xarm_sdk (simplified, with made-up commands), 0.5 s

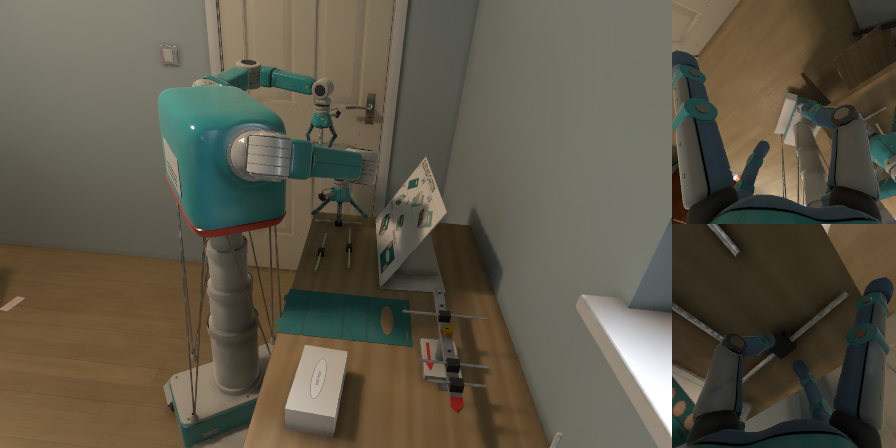R 429 57 33, 0 1 -100, 53 85 0, 33, tips 0 -23 123, 94 0 111, 0 24 123, -96 0 109. L 479 316 218, -1 0 -100, 88 -47 -1, 54, tips 0 34 123, 96 0 109, 0 -34 123, -95 0 110. Base. Camera -282 -1145 780, 44 76 -49, 88 -48 5
right.set_servo_cartesian([428.7, 57.0, 33.1, 179.8, -0.3, 148.2])
right.set_gripper_position(223)
right.move_thumb(0.0, -22.7, 123.0)
right.move_index(94.0, 0.0, 110.6)
right.move_middle(0.0, 23.8, 123.1)
right.move_ring(-96.1, 0.0, 108.7)
left.set_servo_cartesian([479.1, 316.5, 218.2, -179.6, 0.1, 61.8])
left.set_gripper_position(363)
left.move_thumb(0.0, 33.5, 122.9)
left.move_index(96.2, 0.0, 108.6)
left.move_middle(0.0, -33.7, 122.9)
left.move_ring(-94.7, 0.0, 109.9)
base.move(0.0, 0.0, 0.0)

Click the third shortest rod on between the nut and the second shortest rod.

right.set_servo_cartesian([428.8, 56.6, 23.6, 179.8, -0.3, 148.2])
right.set_gripper_position(104)
right.move_thumb(0.0, -13.1, 123.0)
right.move_index(95.8, 0.0, 108.8)
right.move_middle(0.0, 14.7, 123.2)
right.move_ring(-95.8, 0.0, 109.0)
left.set_servo_cartesian([479.1, 316.3, 218.5, -179.6, 0.1, 61.8])
left.move_thumb(0.0, 33.6, 122.8)
left.move_index(95.9, 0.0, 108.6)
left.move_middle(0.0, -33.8, 122.9)
left.move_ring(-96.5, 0.0, 108.2)
base.move(0.1, 0.0, 0.0)
